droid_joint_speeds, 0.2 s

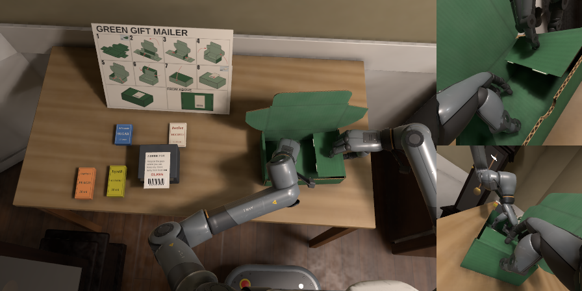R joints 18 38 -13 97 97 -77 -60, 522 -136 76, -3 42 -91, 12 90 41, 19, tips 16 21 123, 26 70 125, 6 44 74, -13 40 65. L joints 29 33 -60 109 11 -69 57, 520 10 18, 0 -1 -100, -96 29 -1, 37, tips 15 -9 123, 27 -81 124, 6 -44 73, -13 -40 65. Torso joints 662. Base. Camera 124 204 1213, 35 2 -94, 3 -100 -2

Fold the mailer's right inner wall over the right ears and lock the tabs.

[0.15, 0.16, -0.35, 0.30, -0.56, 0.10, 0.50, 0.97, 0.001, 0.008, -0.004, -0.001, -0.006, -0.004, 0.000, 0.000, -0.006, 0.000, 0.000, -0.006, 0.00, 0.00, 0.01, 0.00, 0.01, 0.00, 0.00, 0.64, 0.000, 0.000, 0.000, 0.000, 0.000, 0.000, 0.000, 0.000, 0.000, 0.000, 0.000, 0.000, -0.002, 0.000, 0.000, 0.00]
